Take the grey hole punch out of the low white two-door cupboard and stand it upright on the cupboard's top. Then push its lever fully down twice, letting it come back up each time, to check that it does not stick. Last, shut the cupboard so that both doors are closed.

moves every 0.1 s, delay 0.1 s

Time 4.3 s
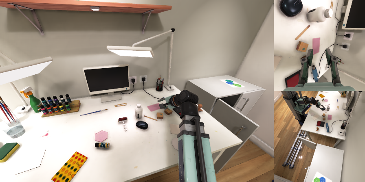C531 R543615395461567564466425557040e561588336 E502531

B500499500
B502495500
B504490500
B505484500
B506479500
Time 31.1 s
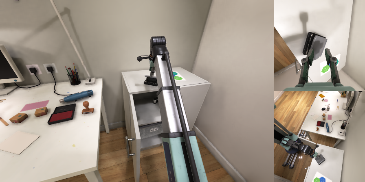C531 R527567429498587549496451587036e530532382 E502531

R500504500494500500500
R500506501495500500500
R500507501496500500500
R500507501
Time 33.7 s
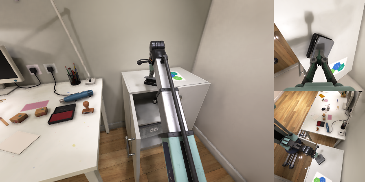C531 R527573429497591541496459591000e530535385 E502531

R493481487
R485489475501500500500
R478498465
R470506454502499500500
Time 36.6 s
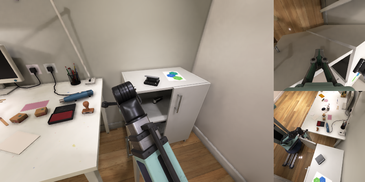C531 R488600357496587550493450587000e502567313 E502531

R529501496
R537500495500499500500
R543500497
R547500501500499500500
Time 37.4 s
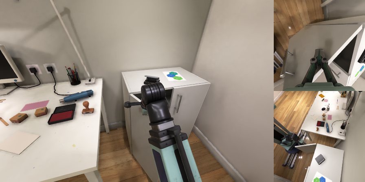C531 R513600358494587549491450586000e522568313 E502531

R543500527501499500500
R539500532500498500500
R535500536
R531500539500499499500
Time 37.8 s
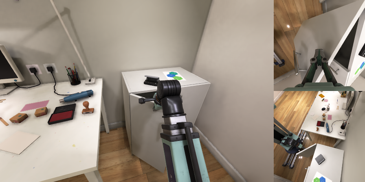C531 R530600368493587549489450586000e537567323 E502531

R526500540501499499500
R521500541
R516500539500499500500
R511500536500499500500
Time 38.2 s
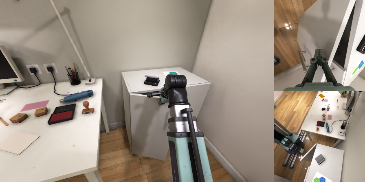C531 R538600380493587550488450586000e542566332 E502531

R508500533
R504500530501499500500
R502500527
R501500524
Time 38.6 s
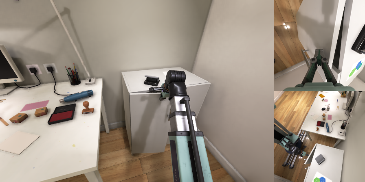C531 R541600394492587549487450586000e546565346 E502531

R500500520500499500500
R499500517
R499500516
R498499515
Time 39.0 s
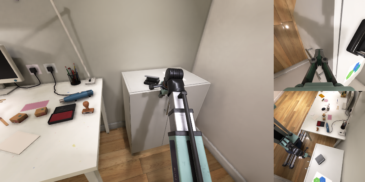C531 R541600400491587549486450585000e546565351 E502531

R499500510
R499500505
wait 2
R501497497
R503494490
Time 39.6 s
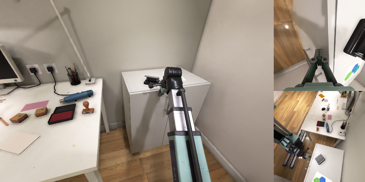C531 R541600403491587549486450586000e546564354 E502531

R506488478
R508483469500500500540
R510477463500500500540
R510473460500500500540
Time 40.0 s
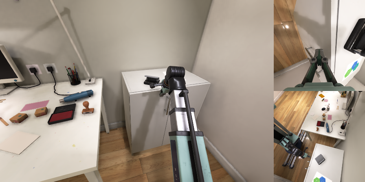C531 R543595396491586550486450585000e548560346 E502531

R510472462500500500540
R509473467500500500540
R507478475500500500540
R504483483500500500540
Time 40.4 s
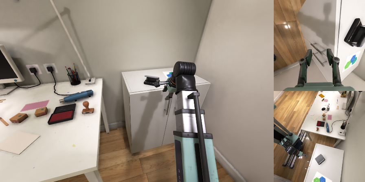C531 R546586383491586550486449585055e550553335 E502531

R502491490499500500533
R501496496
hold
hold
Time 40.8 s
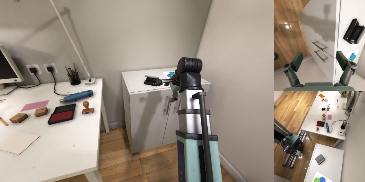C531 R547583379491587549486450585096e551551334 E502531

hold
hold
hold
hold
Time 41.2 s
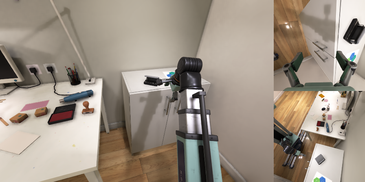C531 R547582380491587549486450586096e551551334 E502531

hold
hold
hold
hold
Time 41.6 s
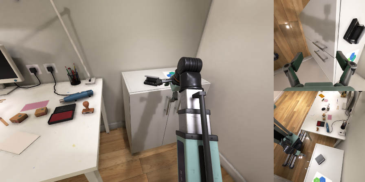C531 R547582380491587549486450586096e551551334 E502531

done
